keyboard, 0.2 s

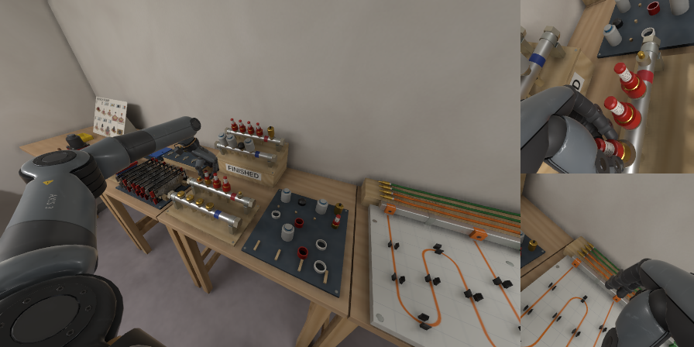R 470 174 101, 0 100 -1, 38 1 93, 96, tips 17 -13 122, 29 106 123, 6 107 125, -18 107 121. L -232 447 611, -18 98 -6, -93 -19 -30, 16, tips 17 -29 123, 25 -62 125, 6 -61 124, -14 -43 56. Base. Head 22 36. Camera 578, 0 58 81, 100 0 0

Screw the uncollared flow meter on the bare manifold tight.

L> a1 w1 q8 x13 thumb 0 17 5 index 1 -10 3 middle 0 -5 1
